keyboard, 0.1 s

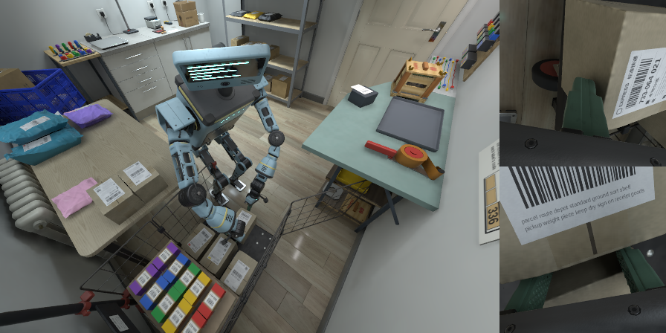R -128 1119 359, -25 96 10, -81 -27 53, 65. L -26 1111 535, -30 88 -37, -55 -48 -68, 0. Base. Camera 1490, -1 77 64, 100 2 0

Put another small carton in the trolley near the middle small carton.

R> r1 x1
